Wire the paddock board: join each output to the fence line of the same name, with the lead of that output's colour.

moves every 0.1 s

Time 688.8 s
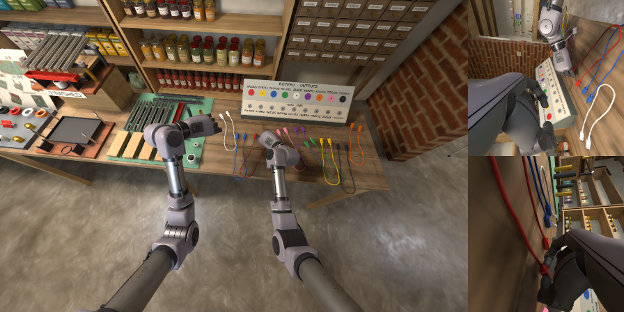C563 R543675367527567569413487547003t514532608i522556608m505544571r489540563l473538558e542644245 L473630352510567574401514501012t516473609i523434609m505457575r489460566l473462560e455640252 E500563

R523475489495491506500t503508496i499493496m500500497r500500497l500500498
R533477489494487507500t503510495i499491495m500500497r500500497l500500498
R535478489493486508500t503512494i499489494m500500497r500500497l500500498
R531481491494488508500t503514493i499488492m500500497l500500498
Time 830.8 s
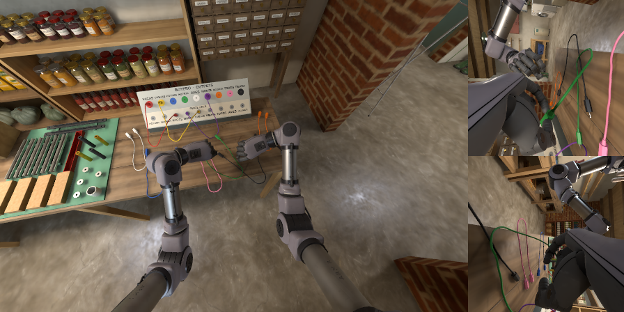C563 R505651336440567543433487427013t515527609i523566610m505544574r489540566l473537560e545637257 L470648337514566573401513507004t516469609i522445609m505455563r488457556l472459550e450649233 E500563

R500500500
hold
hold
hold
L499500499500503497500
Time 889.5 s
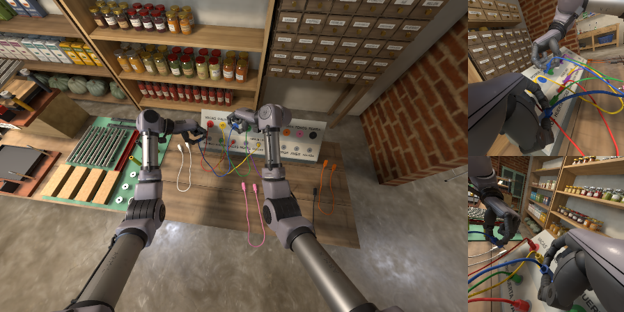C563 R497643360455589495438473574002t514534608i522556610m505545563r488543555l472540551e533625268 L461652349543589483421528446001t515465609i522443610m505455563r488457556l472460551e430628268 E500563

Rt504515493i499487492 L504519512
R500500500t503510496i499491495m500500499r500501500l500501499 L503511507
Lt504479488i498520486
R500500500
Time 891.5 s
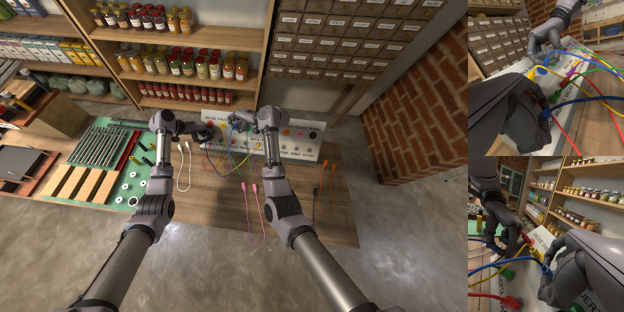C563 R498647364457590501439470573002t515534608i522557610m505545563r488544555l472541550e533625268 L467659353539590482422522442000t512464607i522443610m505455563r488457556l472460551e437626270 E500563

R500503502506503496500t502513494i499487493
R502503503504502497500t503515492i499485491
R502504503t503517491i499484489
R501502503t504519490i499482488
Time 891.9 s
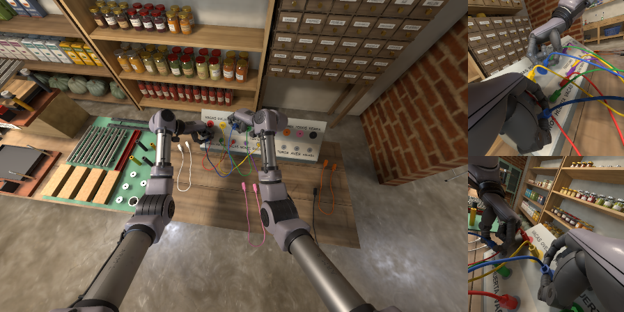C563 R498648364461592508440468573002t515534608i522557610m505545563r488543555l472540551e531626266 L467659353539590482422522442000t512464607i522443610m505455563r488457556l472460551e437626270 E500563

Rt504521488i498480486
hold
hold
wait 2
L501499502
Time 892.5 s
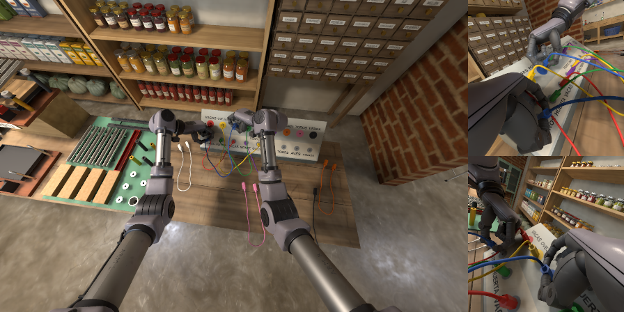C563 R498648365461592508440468574002t514534608i522556610m505545563r488543555l472540551e531626266 L467659353539590482422522442000t512464607i522443610m505455563r488457556l472460551e437626270 E500563

hold
hold
hold
L500501501500499501500
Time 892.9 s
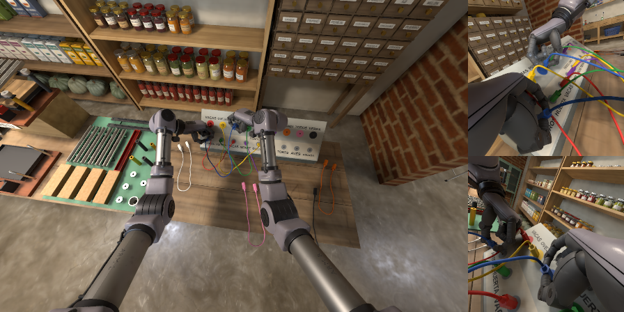C563 R498648365461592508440468574002t514534608i522556610m505545563r488543555l472540551e531626266 L467659353539590482422522441000t512464607i522443610m505455563r488457556l472460551e437626271 E500563

hold
L501501500500499501500
L501500501
L501501502
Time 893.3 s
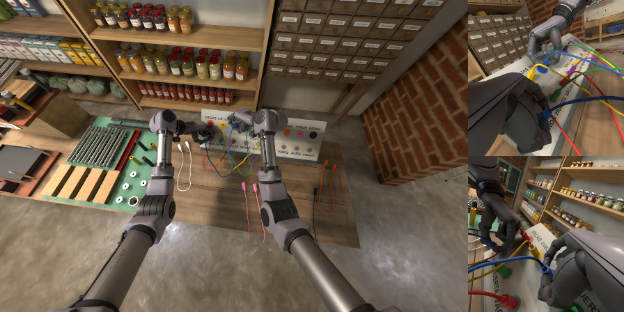C563 R498648365461592508440468574002t514534608i522556610m505545563r488543555l472540551e531626266 L467659353538591482422520440000t512464607i522443610m505455563r488457556l472460551e438626270 E500563

L501502503
L501502504504498502500
L500502504508496503500
L499502504508496503500
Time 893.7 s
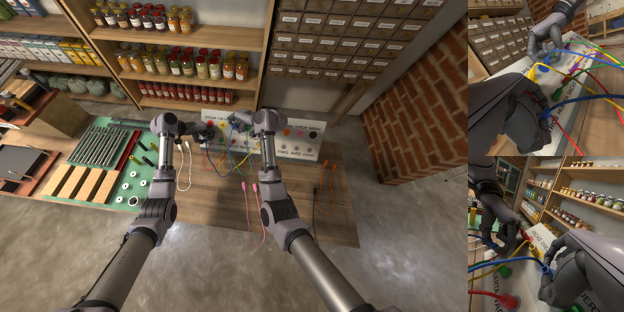C563 R498648365461592508440468574002t514534608i522556610m505545563r488543555l472540551e531626266 L467660354536593490424523439000t511464607i522443610m505455563r488457556l472460551e439628268 E500563

L499502505507497503500
L499502506
L499502505
R501501503
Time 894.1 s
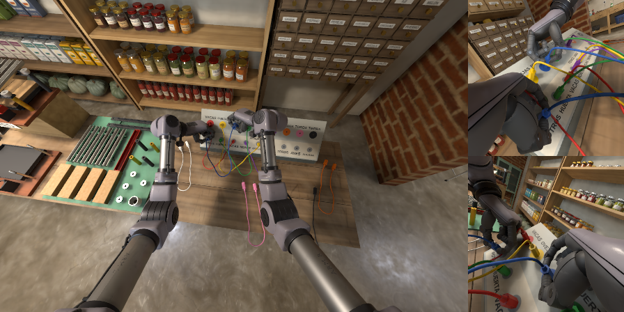C563 R498648365461592508440468574002t514534608i522556610m505545563r488543555l472540551e531626266 L467661355534594494424524439000t511464607i522443610m505455563r488457556l472460551e440630266 E500563

hold
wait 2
R501500502t505519490i499483488m500500501r500500501 L499501503t507482491i499518487m500500501r500500501
Rt503510495i499492494m500499505r500498505l500499503 Lt505491496i499509493m500501505r500501504l500501503
R500500502t502500499i500502498m500498508r500497507l500500506 L500500502t504502500i500498498m500501509r500501505l501503506
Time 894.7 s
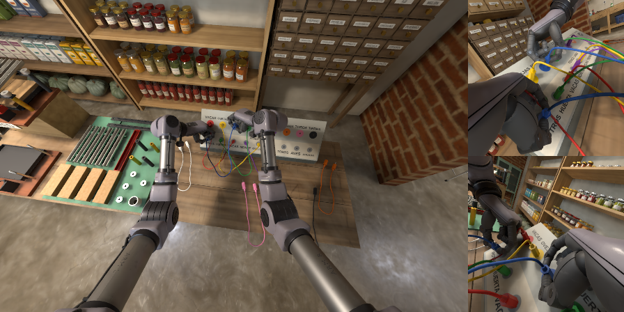C563 R498648364461592508440468574002t514534608i522557610m505545564r488542557l472540552e531626266 L467661355534594495424524439000t511464608i522443610m505456564r488458557l472461552e440630266 E500563

R499499501t502496500i501507500m500500506r500499506l501498507 L500499501t504506501i501494500m500499507r500503507l501502506
R499497498t502495501i501507501m500500506r500500506l500498506 L499497498501502499500t504506501i501494500m500500508r500502507l500501505
R500495495501500500500t501496501m500500504r500500504 L499494495503504497500t502505500i500495500m500500506r500501505
R500493492502499500500i500501500l500500501 L499491493505506495500t500502500i500498500m500501505
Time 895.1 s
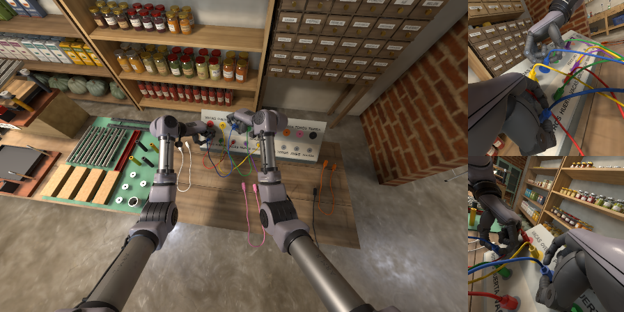C563 R498647364461592508440468573009t516530608i522564610m505544573r489541565l473537559e530627265 L467659354536593496423527442009t516470608i522436609m505456575r489460565l473463559e439631265 E500563

R500493491502499500500 L499490492506506495500t499500500
R500495495t500501500 L499494495504504497500m500500501
Lt500499500
Li500501500m500500499
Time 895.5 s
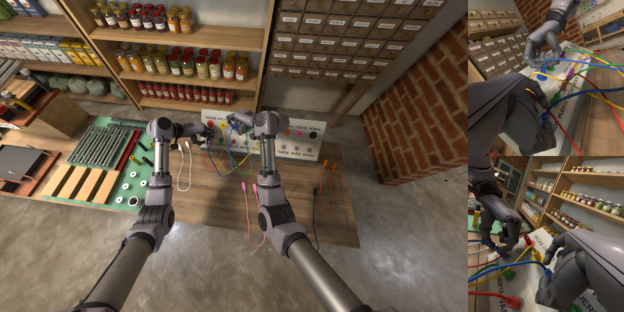C563 R498645361461592510440466572009t516530609i522563610m505543574r489540566l473538559e529628263 L467657352540592499421534448009t515471608i522436610m505457577r489460566l473463559e436632264 E500563

hold
Lm500500498
hold
Lm500499499
L500500499
Lm500500499
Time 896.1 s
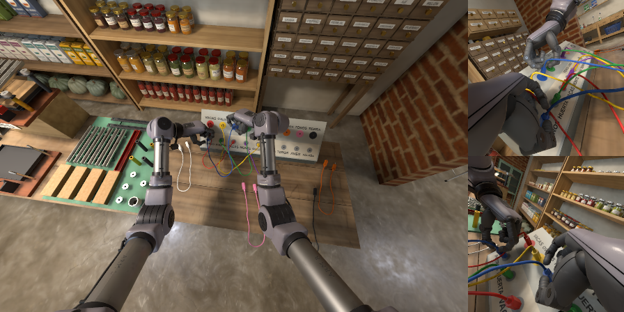C563 R498645361461592510440467572009t516530609i522563610m505543574r489540566l473538559e529628263 L467657352540592499421534448009t515470608i522437610m505456575r489460566l473463559e436632264 E500563

hold
hold
R499500500500502501500t500503500i500497500 L501499500499498500500t500497500i500503500
R498500500499503501500t499504500i499495500 L502499500498496500500t500495500i500505500
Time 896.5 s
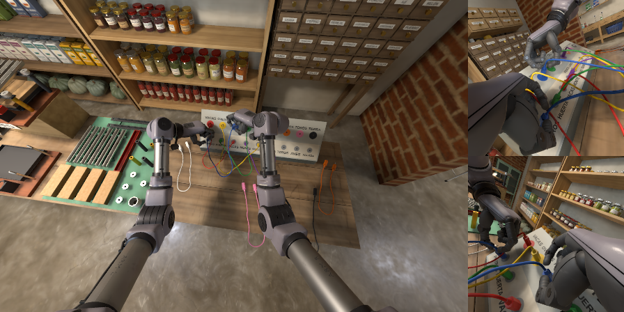C563 R497645361460591510441466573007t516531609i522562610m505543574r489540566l473538559e529629263 L467656352540592498422533446006t516469608i522439610m505457574r489460566l473463559e436633263 E500563

R498501500499502500500
Rt500503500i500495500 L501501501t500497500i500504500
R500501502500501500500t500503500 L500501502t500498500i500503500
R501502502t500503500 L500502502t500502500i500501500
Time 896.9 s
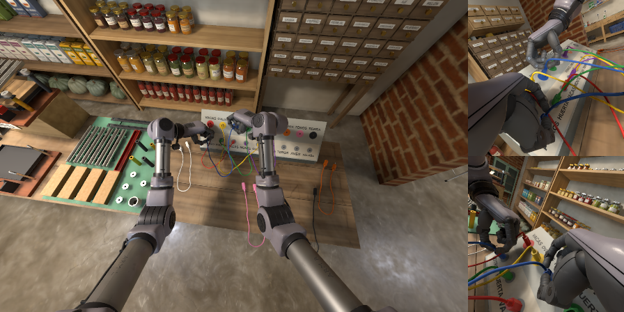C563 R497645362461591510442467575000t515535609i522556610m505543574r489540566l473538559e529629262 L468657352540592498423533445000t516465608i522443610m505457574r489460566l473463559e437633263 E500563

R501503503t501503498i500496498r500500499l500500499 L499503504t500497498i499505497m500500499r500500499l500500499
R502505505t501509494i499491494m500500497r500500497l500500497 L499505505t501490495i499512493m500500497r500500497l500500498
R502507507t502513492i499489493 L500507506t501483492i499517489m500500497l500500497
R503509507t502514493i499489494m500500497r500500497l500500498 L501509507t501482492i498518487m500500497r500500497
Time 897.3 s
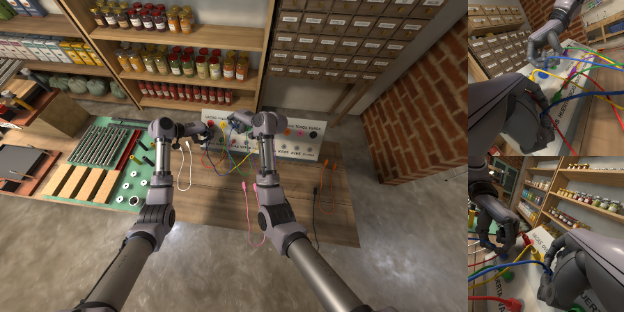C563 R497647363461591510443467575000t515534608i521553606m505544571r489540563l473538557e529628263 L467658354540592498423533445000t516462605i522444610m505457571r489460563l473463557e437632265 E500563

R503509508t502517492i499487494m500500497r500500497l500500498 L501509509m500500497r500500497l500500498
R502506509t502516492m500500497l500500498 L501507509t502486495i498517487m500500497l500500498
Rt500511496i499493497m500500497r500500497l500500498 L502507510t502487496i499517488m500500497r500500497l500500498
Rt500508498i500495498m500500497l500501498 Lm500500497l500499498
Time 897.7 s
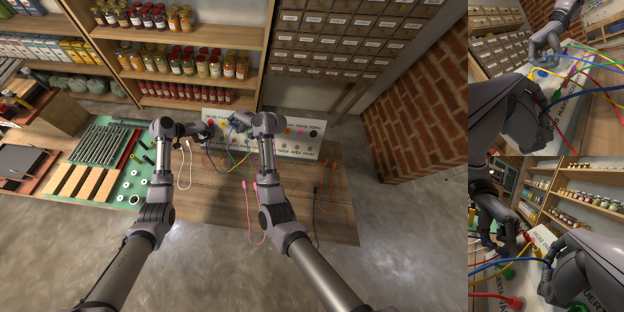C563 R497648363460591510443467575000t518539605i521549605m505544567r489540560l473538554e530627264 L468659354541591498423533445000t516462604i522444609m505456567r489460560l473463554e437631266 E500563

R505501508t499506500i500497500m500500497r500501497l500501498 L501504508t503486496m500500497r500499497l500499498
R505499506t499504501i500499501m500500497l500501498 L500502506m500500497l500499498
R504497504t498503501i500500501m500500497r500501498l500501498 L500499505
R503496503t497502501i500500501m500501498r500501498 L500498504m500499498r500499499l500499499
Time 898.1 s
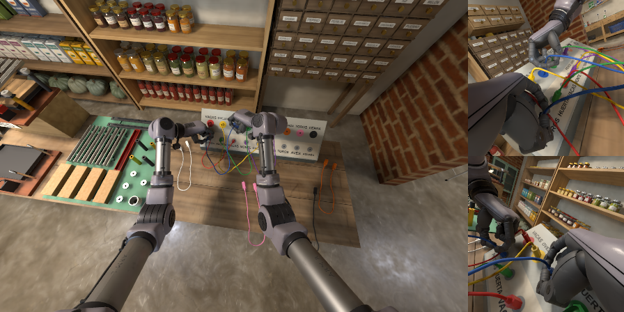C563 R497647363461591510443467575000t519539606i521550607m505544564r488542557l472539552e529628263 L467658354540592499423533445000t515462604i522445610m505456564r488459557l473462552e437632265 E500563

R502496503t497501501i500500501r500501499 L500498504t502487496i499515489r500499499l500499499
Rm500500502r500500501l500500501 Lt502489497i499514490m500499499r500499499
Rm500500503r500499503l500500502 Lt502492498i499511492r500499499l500499499
Rm500499504r500499504l500499503 Lt501494500i499509494r500499499
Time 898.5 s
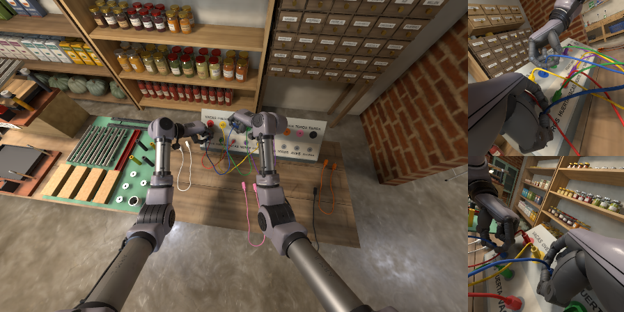C563 R497647363461591510443467575000t518539608i521550608m505544565r488541558l472539553e529628263 L467658354540592498423533445000t515462605i522445611m505455563r488458556l472460551e437632264 E500563

Rt498501500i500501500m500500503 Lt501495500i499508494
Rt497498501i500504501m500500504r500500503l500499502 Lt501498501i500505496m500501502r500500502l500500502
Rt498492501i501510501m500500505r500499504l500499504 Lt500503502i500499498m500501506r500501505l501502505
Rt497488502i501514501m500500506r500499505l500499505 Lt500507503i500494499m500501510r500503509l500502505
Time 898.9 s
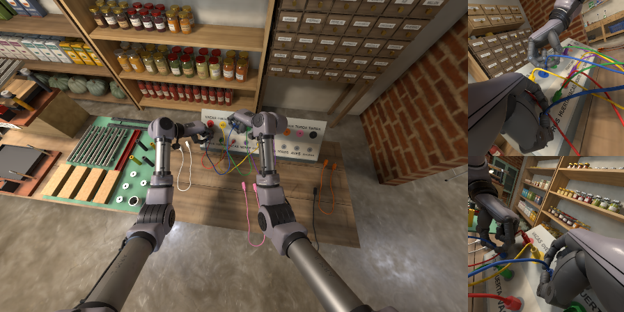C563 R498647363461591510443467575001t516535608i522557609m505544571r489540563l473538557e529628263 L467658354540592498423533445000t516463606i522444610m505456567r488458559l473461554e437632264 E500563

Rt498489501r500499504 Lt500507503i501494499m500500509l500501505
Rt500494499i501506500 Lt499507503i501494500r500501505l500501504
Rt500499499 Lt498505503m500500502
Lt498505503m500500501
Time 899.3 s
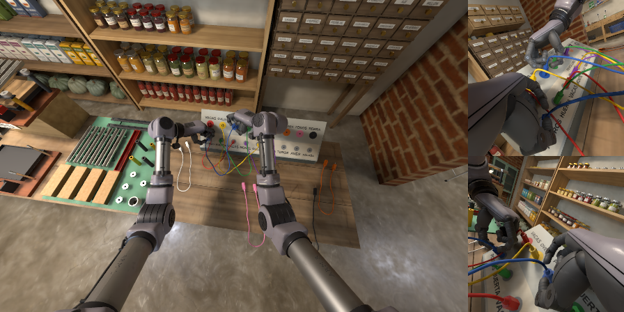C563 R498647363461591510442467575013t516527608i523565609m505544574r489540566l473537560e529628263 L467658354540592498423533445006t517468607i522437609m505456574r489460566l473463559e437632265 E500563

R501499500 L499501500i500501500l500500501
R503494500 L497496500t497504502
R505488498 L495489500t499499500
R505479492 L494480495t500498499
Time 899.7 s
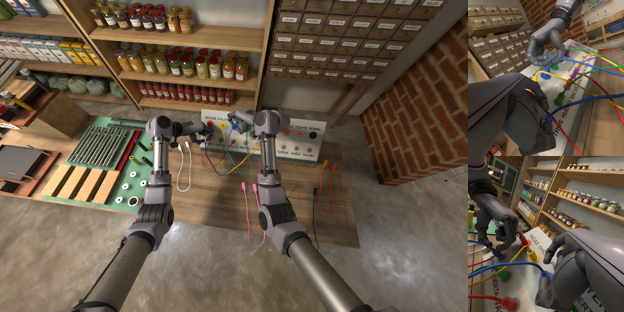C563 R499643362461591510443467575012t515528608i523566609m505544574r489540566l473537560e530628263 L466655354540592498423533445009t515471609i522438609m505456574r489460566l473463560e436631265 E500563

R504473486 L494475488501500500500t501497499
R506468481502498498500 L493476483505503502500
R511466479504497496500 L492480483510506504500
R517466480508496493500 L493486486513507505500
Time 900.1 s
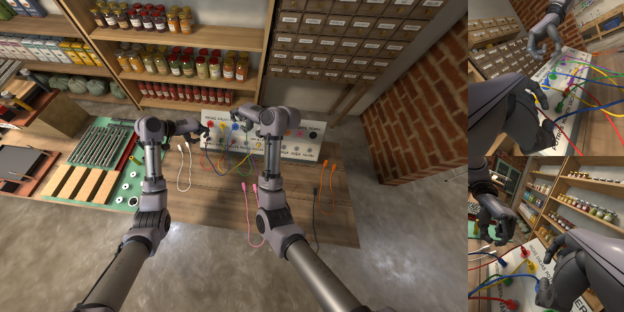C563 R503629354464592514439466572012t515528608i523566609m505544574r489540566l473537560e528629261 L462645348536593506419535452006t515469609i522438609m505456575r489460566l473463560e433635261 E500563

R521471483511495490500 L494494490514507506500
R522479484512494489500 L494499493514507506500
R521487484512493489500 L494500495514507506500
R519493484512493489500 L494501495514508506500
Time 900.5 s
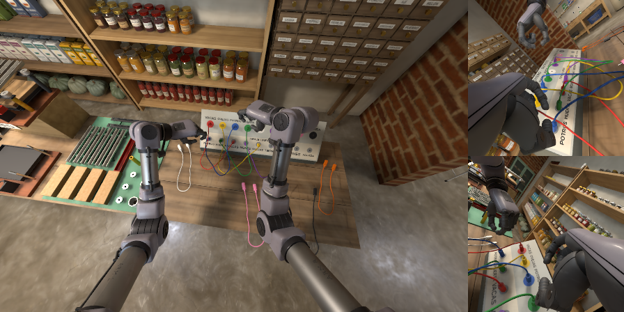C563 R512621348477593528428464559012t515528608i523566609m505544574r489540566l473537560e528631259 L460644345530593523412536469006t515469609i522438609m505456575r489460566l473463560e431638256 E500563

R518495484512493489500 L494501495514508506500
R518497485512493489500 L494501495514507505500
R517497485512493489500 L494501495514507505500
R517497484511494489500 L494501495514507506500
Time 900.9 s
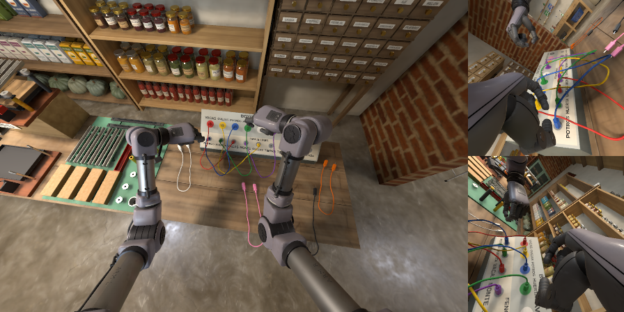C563 R520619342489589544417467545012t515528608i523566609m505544574r489540566l473537560e530635255 L457645344525588539407533486006t515469609i522438609m505456575r489460566l473463560e428640252 E500563

R518497484512494489500 L494501495514507506500
R518498485512494489500 L495501495514507506500
R518497484512495488500 L494501495514507506500
R517497484512495489500 L494501495514507506500
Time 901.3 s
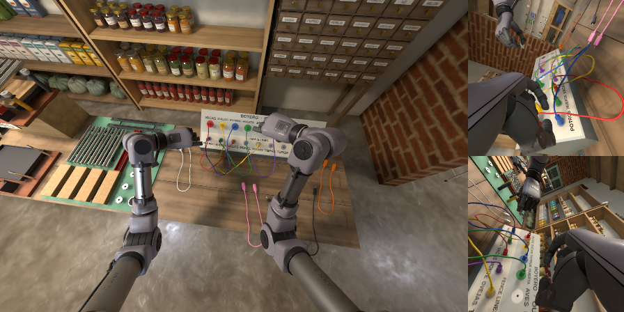C563 R529617335499581559409475533012t515528608i523566609m505544574r489540566l473537560e532639250 L454644342523581555403526503006t515469609i522438609m505456575r489460566l473463560e425642247 E500563

R517498485512494489500 L494501495514507506500
R517498486511494490500 L495502495514507505500
R515498487510495491500 L495502496513507505500
R511499491508496493500 L495501497510505504500
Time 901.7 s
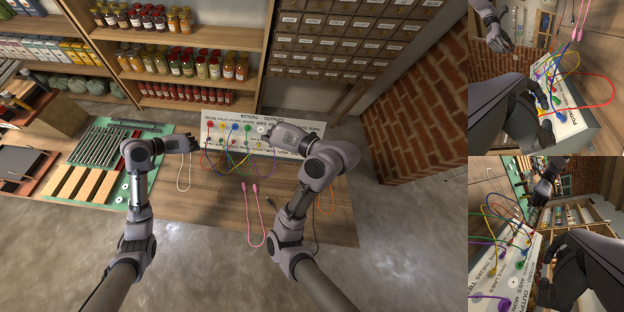C563 R535616330505570571404484522012t515528608i523566609m505544574r489540566l473537560e537643245 L452645341523570567403516517006t515469609i522438609m505456575r489460566l473463560e421644242 E500563

R508499494506497495500 L496500498507504503500
R504499497 L498500499504502502500
hold
hold
hold
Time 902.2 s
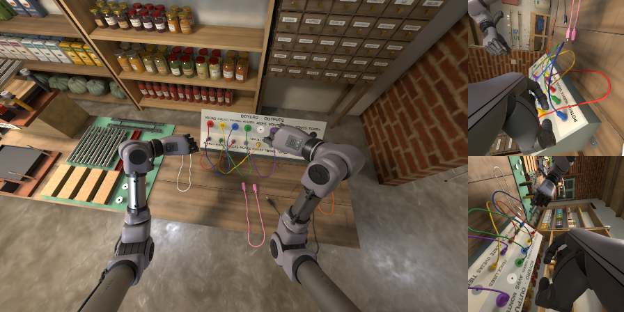C563 R537615329505567574403486519012t515528608i523566609m505544574r489540566l473537560e540645243 L451645341523567571403513520006t515469609i522438609m505456575r489460566l473463560e419644240 E500563

B496501501
B485503502
B470506504
B457509507
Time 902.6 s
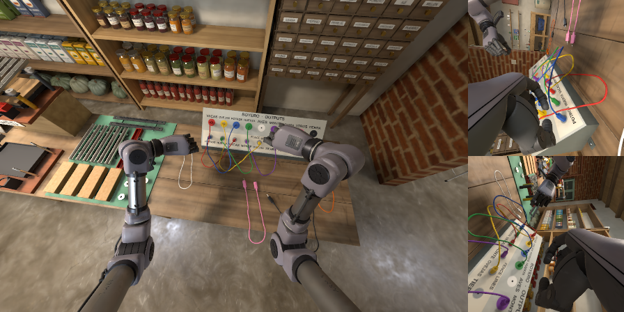C563 R537615329505567574403486519012t515528608i523566609m505544574r489540566l473537560e540645243 L451644341523567571403513520006t515469609i522438609m505456575r489460566l473463560e419644240 E500563

B447511508
B445511508
B447511508
B455509507
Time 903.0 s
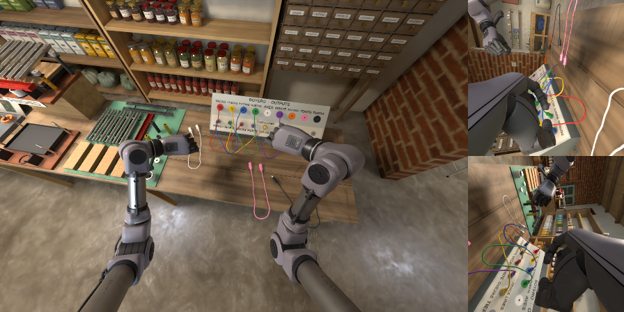C563 R537615329506567574403486520012t515528608i523566609m505544574r489540566l473537560e540645243 L451645340523567570403513520006t515469609i522438609m505456575r489460566l473463560e419644240 E500563

B467507505
L501499503 B482503503
hold
hold
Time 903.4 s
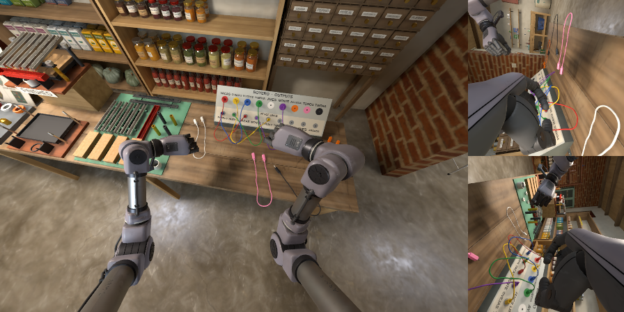C563 R537616328506567574403486520012t515528608i523566609m505544574r489540566l473537560e540645243 L451645340523567570403513520006t515469609i522438609m505456575r489460566l473463560e420644240 E500563

hold
hold
hold
hold
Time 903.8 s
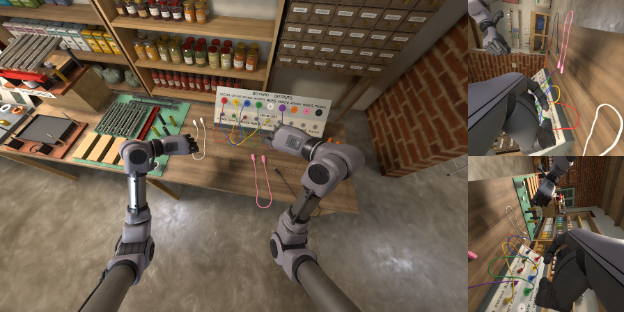C563 R537615329505567574403486520012t515528608i523566609m505544574r489540566l473537560e540645243 L451645341523567570403513520006t515469609i522438609m505456575r489460566l473463560e420644240 E500563

hold
L501512504
L502526509
L503539514
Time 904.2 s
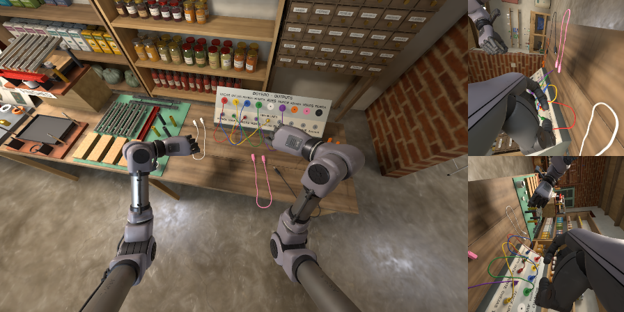C563 R537615329506567574403486520012t515528608i523566609m505544574r489540566l473537560e540645243 L452650342523567570403513520006t515469609i522438609m505456575r489460566l473463560e422645241 E500563

L503546517
L503545515
L502540511
L501532505
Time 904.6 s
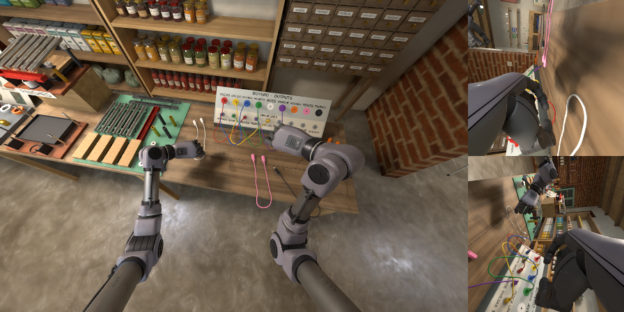C563 R537615329506567574403486520012t515528608i523566609m505544574r489540566l473537560e540645243 L453669349524567570403513520006t515469609i522438609m505456575r489460566l473463560e426645243 E500563

L500524501
L499519497
L499514494
L499509493
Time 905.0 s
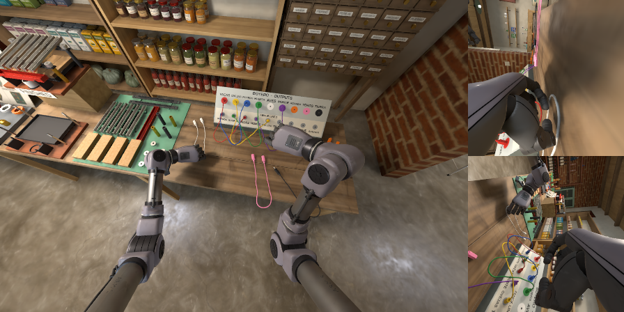C563 R537615329505567574403486520012t515528608i523566609m505544574r489540566l473537560e540645243 L453678348523567570403513520006t515469609i522438609m505456575r489460566l473463560e427646242 E500563

L499503493
L499501491
L499501486
L500501481
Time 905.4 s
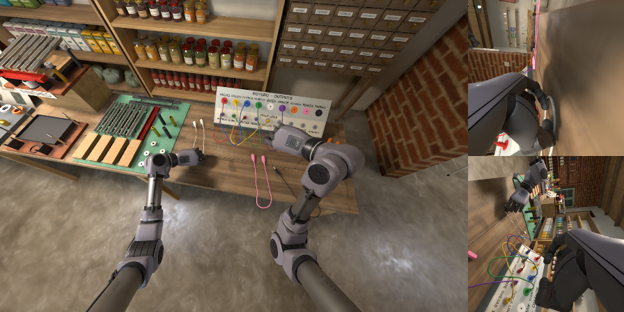C563 R537615329505567574403486520012t515528608i523566609m505544574r489540566l473537560e540645243 L452679344523567571403513520006t515469609i522438609m505456575r489460566l473463560e426647237 E500563

L501501477
L501501475
L502501474
L502501474i500500501
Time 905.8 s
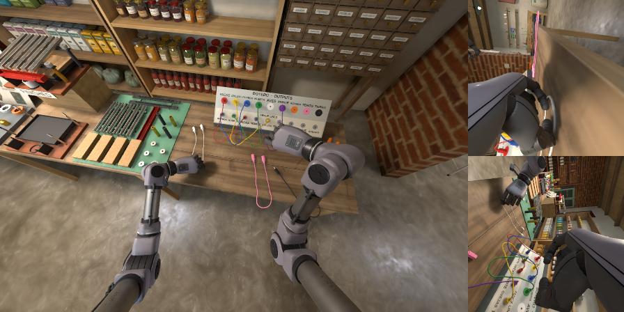C563 R537615329505567574403486519012t515528608i523566609m505544574r489540566l473537560e540645243 L453679334523567571403513520006t515469609i522438609m505456575r489460566l473463560e425650227 E500563

L502501475
L502501475
L502501475
L502501475
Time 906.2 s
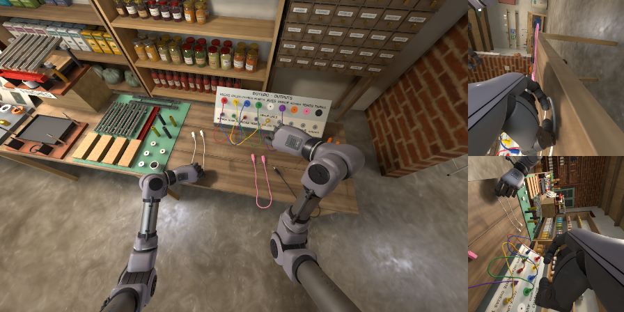C563 R537615329505567574403486519012t515528608i523566609m505544574r489540566l473537560e540645243 L453679323523567571403513520006t515468608i522439610m505456575r489460566l473463560e423652217 E500563

L502501474
L502501474i500499500
L502501475
L502501475
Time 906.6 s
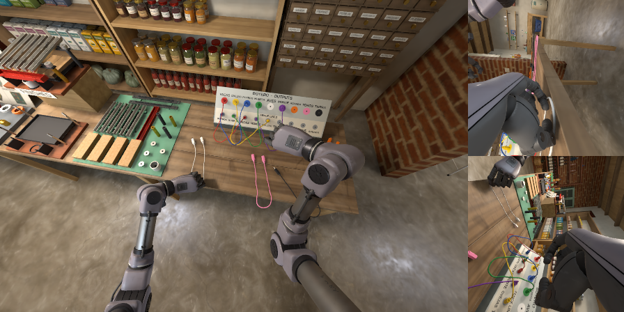C563 R537615329505567574403486519012t515528608i523566609m505544574r489540566l473537560e540645243 L454679313523567571403513520006t515468608i522439610m505456575r489460566l473463560e421652206 E500563

L502501476
L502503477
L502505479
L501504482
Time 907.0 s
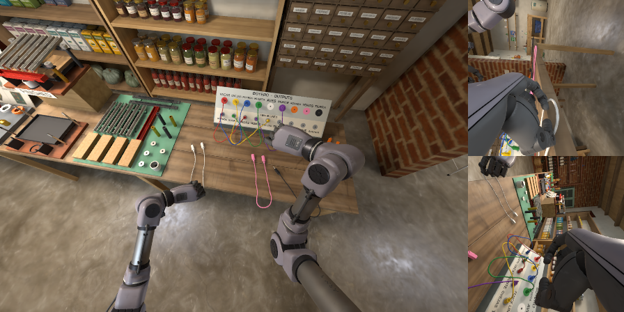C563 R537615329505567574403486520012t515528608i523566609m505544574r489540566l473537560e540645243 L455680303523567570403513520006t515468608i522438610m505456575r489460566l473463560e420651196 E500563

L500502485
L500497494
L500492504
L500486512
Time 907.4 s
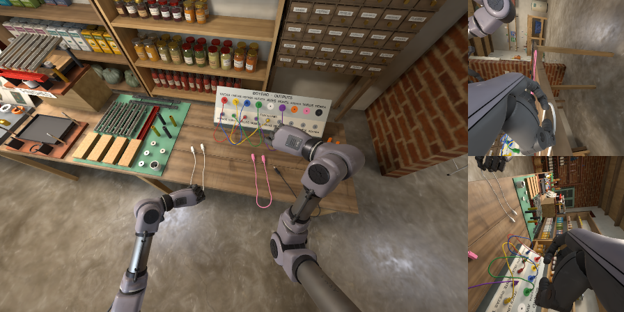C563 R537615329505567574403486520012t515528608i523566609m505544574r489540566l473537560e540645243 L455679300523567570403513520006t515468608i522438610m505456575r489460566l473463560e419650193 E500563

L499481516500499500500
L497475519500496500500
L497469523500493500500
L496465527500489500500
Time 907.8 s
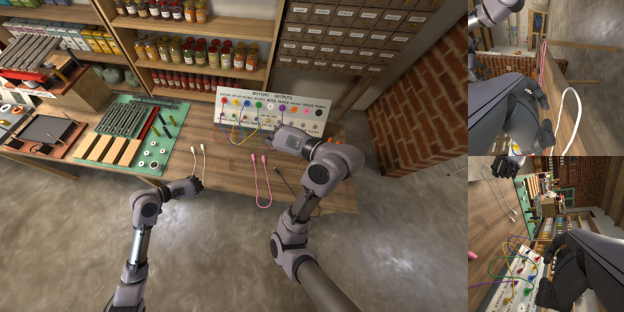C563 R537615329505567574403486520012t515528608i523566609m505544574r489540566l473537560e540645243 L454668308519567571402513514006t515468608i522438610m505456575r489460566l473463560e419651201 E500563

L496463529501486500500
L495462530501484500500
L495463530500484500500
L496465528500485500500
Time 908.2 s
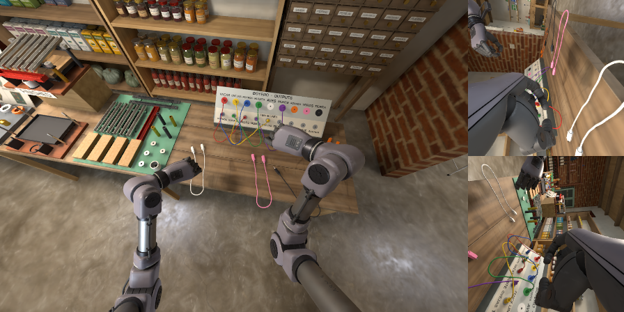C563 R537615329506567574403486520012t515528608i523566609m505544574r489540566l473537560e540645243 L451652321503567574401513493006t515468608i522438610m505456575r489460566l473463560e429653213 E500563

L496468525500486500500
L497477518500490500500
L498485511500494500500
L499493505501497501500
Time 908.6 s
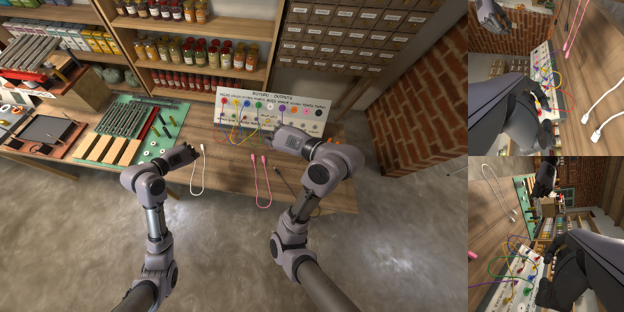C563 R537615329506567574403486520012t515528608i523566609m505544574r489540566l473537560e540645243 L450642329492567574403513478006t515468608i522438610m505456575r489460566l473463560e439653223 E500563

hold
L500501500500500500500
hold
L500500500
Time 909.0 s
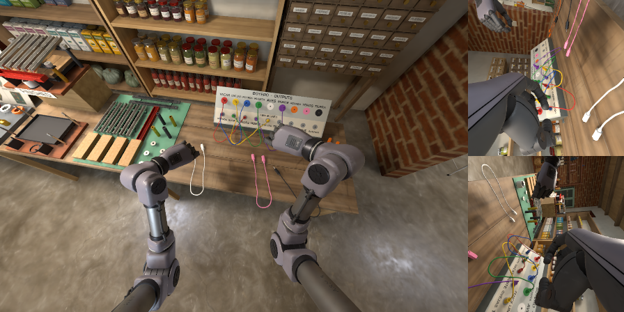C563 R537615329505567574403486520012t515528608i523566609m505544574r489540566l473537560e540645243 L449641330491567574404513477006t515468608i522438610m505456575r489460566l473463560e440652224 E500563

L500501501t500502500i500499500
L499508505500498500500t500504500i500496500
L498516510500495500500t500504500
L497526517500493500500
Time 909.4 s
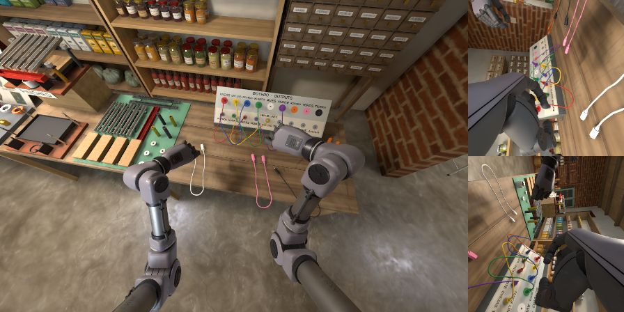C563 R537615329505567574403486520012t515528608i523566609m505544574r489540566l473537560e540645243 L449644332489567573404513474011t515471608i523435610m505456575r489460566l473463560e442653224 E500563

L496535523501491500500
L495539526501489500500
L495540526500489500500
L495541527500489500500
